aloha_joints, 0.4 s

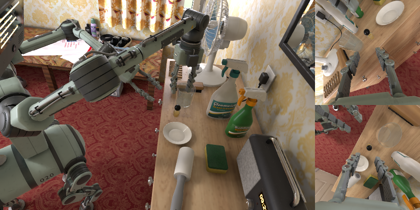R joints -32 140 34 66 131 -98 123, 571 -400 158, 0 0 -100, 90 -43 0, 46. L joints 99 2 -83 95 -121 58 21, 539 -288 76, 50 -64 -58, -86 -29 -42, 50. Torso joints 219. Camera 89 -782 609, 52 53 -67, 77 -64 9
[1.736, 0.035, -1.449, 1.666, -2.105, 1.007, 0.373, 0.43, -0.557, 2.449, 0.588, 1.153, 2.292, -1.713, 2.149, 0.40, 0.219]

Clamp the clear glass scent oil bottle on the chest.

[1.579, 0.040, -1.424, 1.683, -2.318, 0.882, 0.605, 0.43, -0.591, 2.429, 0.618, 1.178, 2.265, -1.687, 2.389, 0.40, 0.219]
